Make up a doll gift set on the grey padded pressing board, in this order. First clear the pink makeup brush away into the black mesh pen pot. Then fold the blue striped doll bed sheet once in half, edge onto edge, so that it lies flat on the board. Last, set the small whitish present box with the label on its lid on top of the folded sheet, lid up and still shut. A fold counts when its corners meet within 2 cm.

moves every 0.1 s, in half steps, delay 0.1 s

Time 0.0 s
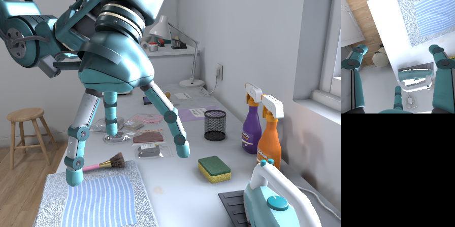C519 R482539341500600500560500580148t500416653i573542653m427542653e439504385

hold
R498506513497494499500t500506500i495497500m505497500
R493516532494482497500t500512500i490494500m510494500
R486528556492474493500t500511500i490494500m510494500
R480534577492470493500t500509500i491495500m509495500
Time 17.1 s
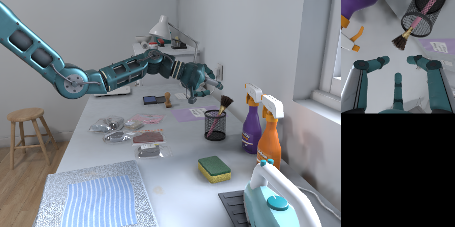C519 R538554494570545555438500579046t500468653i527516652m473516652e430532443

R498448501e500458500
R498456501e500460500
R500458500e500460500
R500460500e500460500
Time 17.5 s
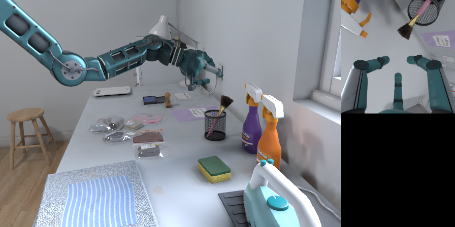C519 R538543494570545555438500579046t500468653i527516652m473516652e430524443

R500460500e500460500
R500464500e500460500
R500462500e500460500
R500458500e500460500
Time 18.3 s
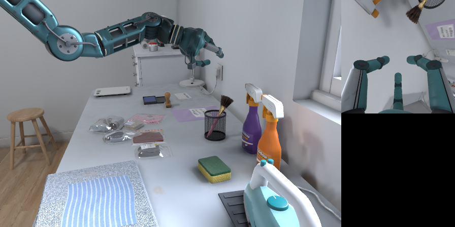C519 R538526494570545555438500579046t500468653i527516652m473516652e430506443

R500472500e499460498
R499484498e499472498
hold
R500500500
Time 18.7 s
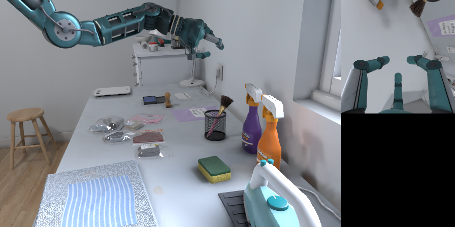C519 R538522494570545555438500579046t500468653i527516652m473516652e430501443

hold
hold
hold
R480510486499502505500
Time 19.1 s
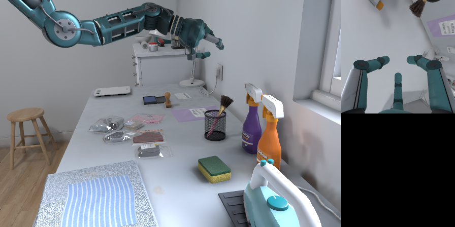C519 R538522494570545555438500579046t500468653i527516652m473516652e430501443

R461524469495504512500
R444536456493506516500
R436540449492506518500
R427548445490506522500
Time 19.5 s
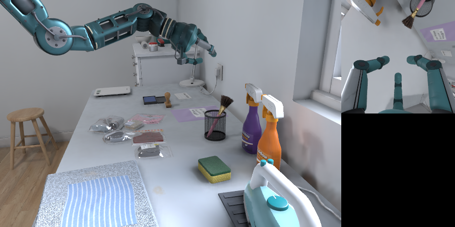C519 R527529485567555550442497581046t500468653i527516652m473516652e422507438

R422554441489508525500
R420556438489508525500
R420556438489508525500
R419556436490508527500
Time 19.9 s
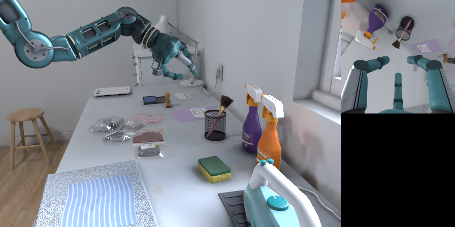C519 R510541472559570541447494585046t500468653i527516652m473516652e411513431

R419554436490508527500
R420554438489508525500
R420556438489508525500
R420556438489508525500
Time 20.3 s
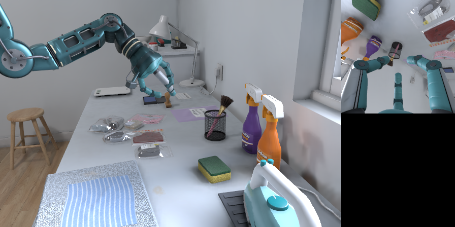C519 R492553458547582533454491588046t500468653i527516652m473516652e400517425

R420556438489508525500
R420556438487508526500
R420556438489508525500
R420558438489508525500
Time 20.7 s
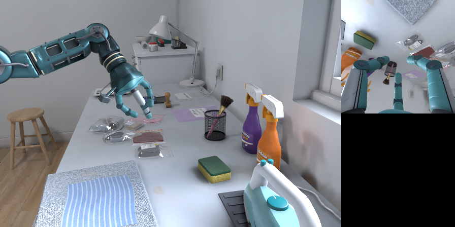C519 R475565445532592523461491592046t500468653i527516652m473516652e390519419

R423558438489510525500
R423560438487510526500
R424564440487508526500
R431566445489508525500
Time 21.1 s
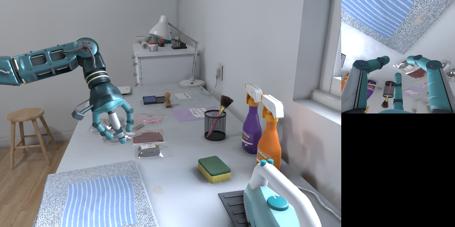C519 R458578432516598514469492595046t500468653i527516652m473516652e382519415

R440564452491508521500
R453560463492506518500
R466556473493504516500
R482548485494504513500
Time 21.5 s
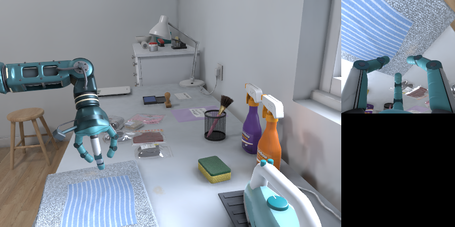C519 R447591423503600508474493596046t500468653i527516652m473516652e380519415

R492538493496504509500
R499522498
hold
hold
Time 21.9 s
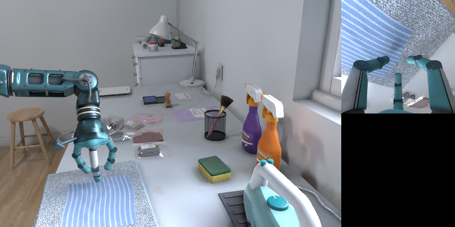C519 R446596422499600506476494597046t500468653i527516652m473516652e382519415

hold
hold
hold
R501502502
R501506502498498501500
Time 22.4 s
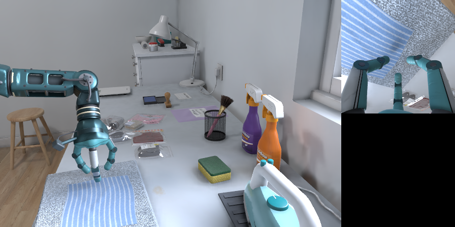C519 R446596422499600506476494597046t500468653i527516652m473516652e382519415

R503510501
R502510499
R502510499
R500510500
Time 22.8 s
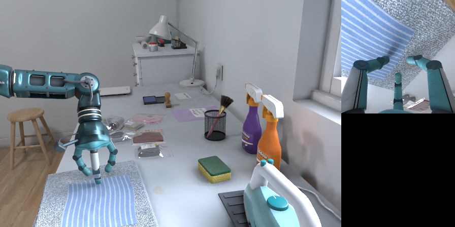C519 R446599422498600506475494597046t500468653i527516652m473516652e383519416

R500510500
R500510500
R500500500
hold
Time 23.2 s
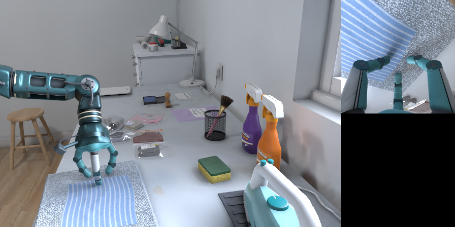C519 R446599422499600505475495597046t500469652i527516652m473516652e384519416

hold
hold
hold
hold
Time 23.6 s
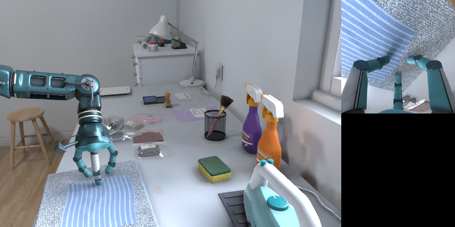C519 R446599422498600505475494597046t500469652i527516652m473516652e384519416

R498504508
R496506516
R492506530
R488506544t500502500
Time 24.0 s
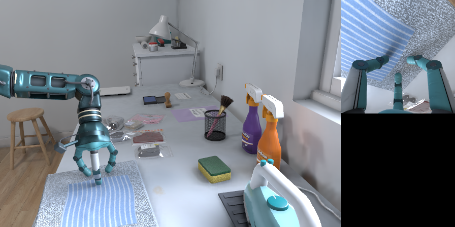C519 R445599425499600505476495597048t500466653i527516652m473516652e384519416

R487506554
R485506557t500504499
R484506556
R485506550501500502500t500505499
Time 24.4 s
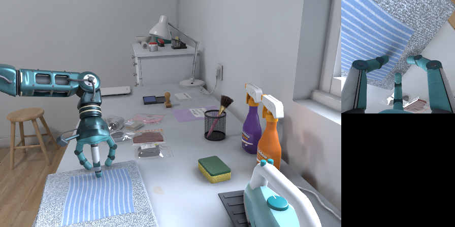C519 R443599436499600504475496597047t500467652i527516652m473516652e386519417

R488510544487500498500t500504500
R491514540474500494500
R492516537465500492500t500503500
R493516532465500492500
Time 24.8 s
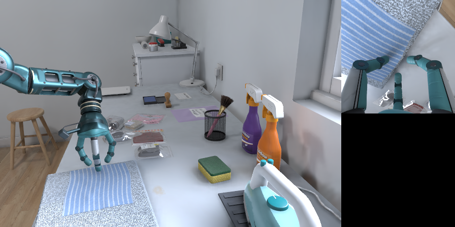C519 R441601443503599487476514596047t500467653i527516652m473516652e393518425

R493516525465500492500t500505499
R495514519467500491500
R497508511479500496500t500506499
R499502505493500500500
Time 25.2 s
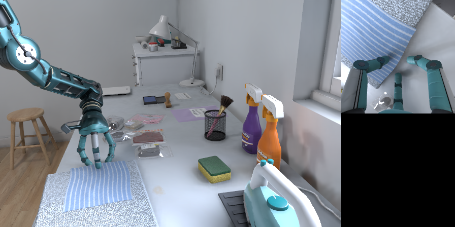C519 R440603446509593465477536590045t500470652i527516652m473516652e402514441

hold
R499502498i500500501
Rt500501500
Rt500500499
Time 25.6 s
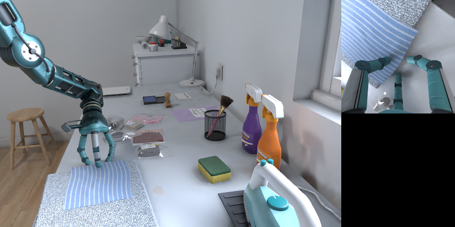C519 R440603446509593465477537590044t500472652i527516652m473516652e402513441

Rt500503500i498499500m501499501
R500504500495502499500t500505500i496497500m503498500
R501502497488502495500t500504500m504498500
R501502495489500497500t500499500i496498500m504498500
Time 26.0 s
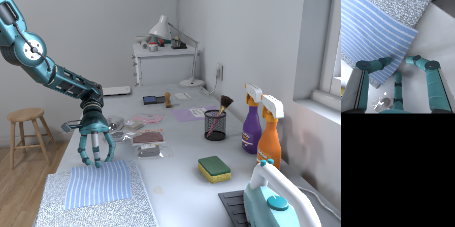C519 R440603446510591461478541589038t500474652i524514652m476514652e404512445

R501500495t500498500i496498500m504498500
R501496495503500501500i496498500m504498500
R502494492505500501500i496498500m504498500
R501492490511500503500i496498500m504498500
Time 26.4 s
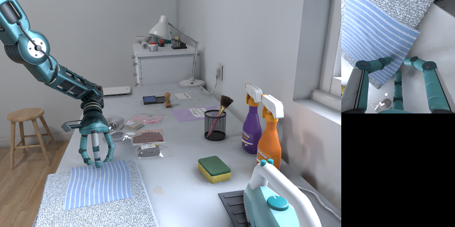C519 R441602444509591460478541589032t500472652i519511652m480511652e403513443

R502490492518500503500i496498500m504498500
R502490492524500505500i496498500m504498500
R501488490527500507500i496497500m504498500
R503488489530500508500i496497500m504498500
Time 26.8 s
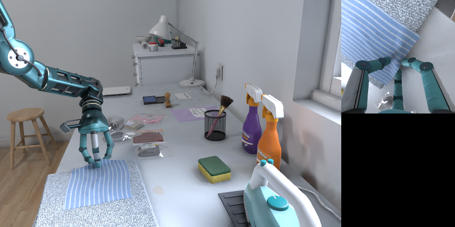C519 R441600443505597476477525594025t500472652i515509653m485509652e396517430

R502490487530500508500i496497500m504498500
R503492489529500506500i495497500m504498500
R504494491526500506500i495497500m504498500
R502494496518500503500i495497500m504498500
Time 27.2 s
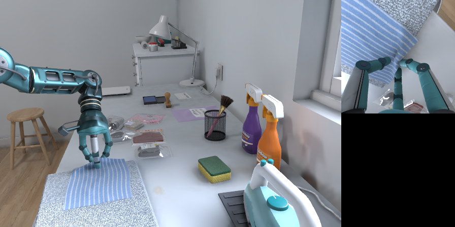C519 R441598441500600497476503597018t500472652i509505653m489506652e390519421

Ri495497500m504498500
R500498500i495497500m504497500
Ri495497499m505497500
Ri494497499m505497499
